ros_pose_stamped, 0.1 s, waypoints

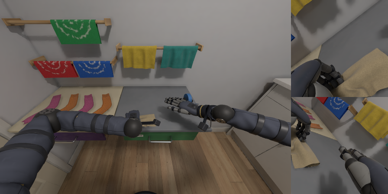R 508 -182 881, 28 25 -93, 69 62 37, 30, tips 55 104 75, 26 144 97, 4 154 102, -17 145 98, -40 123 86. L 499 54 826, 23 3 -97, -96 -14 -23, 36, tips 15 -21 124, 21 -72 126, 4 -73 125, -12 -73 121, -28 -75 109. Base. Head 0 39. Camera 136 0 1317, 78 0 -63, 0 -100 0
right_pose: {position: {x: 0.5081, y: -0.1817, z: 0.8815}, orientation: {x: 0.400, y: 0.897, z: 0.173, w: 0.077}}
right_gripper: {position: 0.0301}
right_thumb: {thumb_x: 0.0552, thumb_y: 0.1036, thumb_z: 0.0747}
right_index: {index_x: 0.0264, index_y: 0.1437, index_z: 0.0967}
right_middle: {middle_x: 0.0043, middle_y: 0.1537, middle_z: 0.1017}
right_ring: {ring_x: -0.0174, ring_y: 0.1451, ring_z: 0.0975}
right_little: {little_x: -0.0401, little_y: 0.1225, little_z: 0.0856}
left_pose: {position: {x: 0.4990, y: 0.0536, z: 0.8259}, orientation: {x: -0.751, y: 0.650, z: -0.076, w: 0.087}}
left_gripper: {position: 0.0365}
left_thumb: {thumb_x: 0.0148, thumb_y: -0.0211, thumb_z: 0.1242}
left_index: {index_x: 0.0211, index_y: -0.0723, index_z: 0.1256}
left_middle: {middle_x: 0.0044, middle_y: -0.0728, middle_z: 0.1251}
left_ring: {ring_x: -0.0125, ring_y: -0.0729, ring_z: 0.1215}
left_little: {little_x: -0.0277, little_y: -0.0752, little_z: 0.1090}
base: {forward: 0.0000, left: 0.0000, turn_left: 0.000}
head: {pan: -0.001, tilt: 0.681}

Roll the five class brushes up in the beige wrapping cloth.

right_pose: {position: {x: 0.5081, y: -0.1817, z: 0.8816}, orientation: {x: 0.404, y: 0.895, z: 0.173, w: 0.076}}
right_gripper: {position: 0.0306}
right_thumb: {thumb_x: 0.0553, thumb_y: 0.1035, thumb_z: 0.0753}
right_index: {index_x: 0.0265, index_y: 0.1438, index_z: 0.0966}
right_middle: {middle_x: 0.0044, middle_y: 0.1529, middle_z: 0.1025}
right_ring: {ring_x: -0.0173, ring_y: 0.1450, ring_z: 0.0976}
right_little: {little_x: -0.0402, little_y: 0.1217, little_z: 0.0862}
left_pose: {position: {x: 0.4733, y: 0.0557, z: 0.8261}, orientation: {x: -0.707, y: 0.697, z: -0.085, w: 0.086}}
left_gripper: {position: 0.0367}
left_thumb: {thumb_x: 0.0150, thumb_y: -0.0212, thumb_z: 0.1242}
left_index: {index_x: 0.0209, index_y: -0.0720, index_z: 0.1253}
left_little: {little_x: -0.0277, little_y: -0.0750, little_z: 0.1090}
base: {forward: -0.0010, left: 0.0000, turn_left: 0.000}
head: {pan: -0.013, tilt: 0.677}
